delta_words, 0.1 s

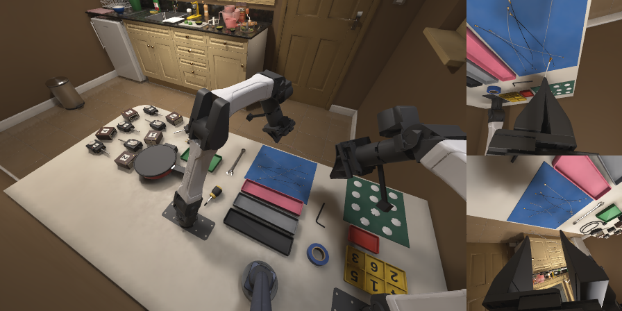R 334 462 324, -33 82 46, -92 -16 -37, 46. L 173 499 520, 43 87 -25, 75 -19 63, 0. Camera 641, 0 75 66, 100 0 0

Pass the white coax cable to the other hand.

R left 34 up 3 away 19 tipaway 3 ccw 11 tipright 1 L left 26 up 3 near 32 tipnear 4 ccw 2 tipright 2
